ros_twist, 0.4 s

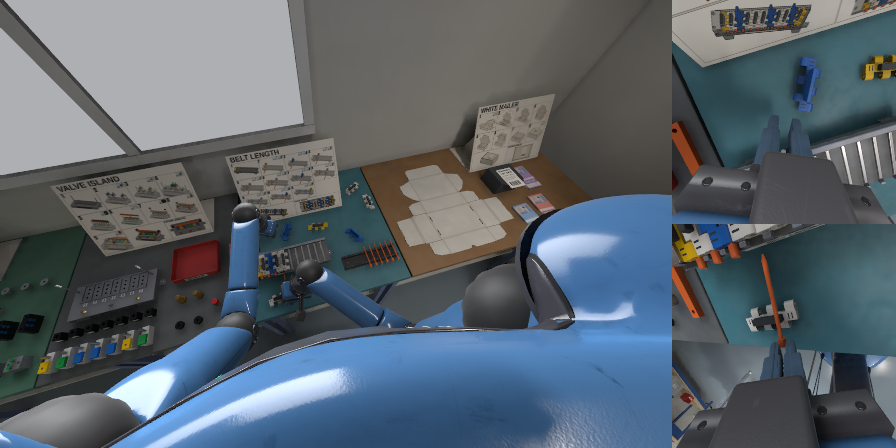R 318 86 51, 0 41 -91, 0 -91 -41, 6. L 581 109 79, 23 -12 -97, -46 -89 0, 15. Base. Camera 97 -18 848, 51 -14 -85, -27 -96 0

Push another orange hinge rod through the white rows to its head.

right_twist: {linear: {x: 0.038, y: 0.010, z: -0.005}, angular: {x: 0.01, y: 0.00, z: 0.00}}
right_gripper: {position: 0.000}
left_twist: {linear: {x: 0.000, y: 0.000, z: 0.000}, angular: {x: 0.00, y: 0.00, z: 0.00}}
left_gripper: {position: 0.015}
cmd_vel: {linear: {x: 0.000, y: 0.000}, angular: {z: 0.000}}
